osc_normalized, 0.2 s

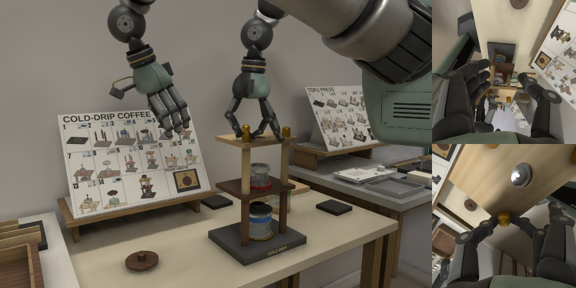R 403 114 332, 8 4 -100, -88 -46 -9, 19, tips 0 -19 144, 23 82 144, 0 17 146, -23 84 143. L 521 265 361, -14 -35 -93, 93 -37 0, 50, tips 0 35 145, 23 -33 146, 0 -33 147, -23 -33 147. Base. Camera -13 815 466, 58 -79 -20, -81 -59 -1

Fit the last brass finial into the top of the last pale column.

[-0.001, 0.000, 0.004, 0.000, 0.000, 0.000, 0.94, 0.000, -0.040, 0.013, 0.000, 0.000, 0.000, 0.000, 0.059, 0.023, 0.000, -0.022, 0.018, 0.000, 0.000, 0.000, 0.000, 0.000, 0.000, 0.06, 0.000, 0.040, 0.000, 0.000, -0.033, 0.000, 0.000, -0.036, 0.000, 0.000, -0.038, 0.000, 0.000, 0.000, 0.000]
